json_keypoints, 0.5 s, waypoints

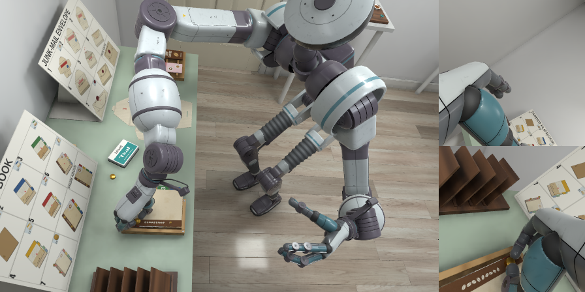R 837 140 832, 0 -1 -100, 99 16 0, 3, tips 25 39 132, 27 71 136, 9 55 94. L 515 418 1033, 65 -76 8, -75 -65 -13, 119, tips 21 13 152, 30 -130 154, 6 -130 154. Base. Camera 928 509 1773, -41 -42 -81, -84 52 15
{"right": {"points": [836.7, 141.2, 952.4, 825.4, 138.3, 832.5, 848.3, 142.1, 832.4], "thumb": [24.8, 39.4, 132.5], "index": [27.0, 71.2, 135.6], "middle": [8.9, 54.8, 94.0]}, "left": {"points": [437.8, 509.2, 1023.5, 463.4, 372.9, 1023.6, 567.3, 463.3, 1042.3], "thumb": [21.4, 13.5, 151.9], "index": [29.9, -129.6, 153.6], "middle": [5.8, -130.1, 154.5]}, "base": [0.0, 0.0, 0.000]}

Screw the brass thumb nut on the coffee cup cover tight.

{"right": {"points": [836.6, 142.4, 951.4, 825.0, 139.3, 831.4, 848.5, 143.2, 831.4], "thumb": [11.0, 40.0, 132.7], "index": [39.9, 70.9, 135.7], "middle": [8.9, 54.8, 93.4]}, "left": {"points": [437.9, 509.5, 1023.4, 463.4, 373.2, 1023.5, 567.4, 463.6, 1042.1]}}
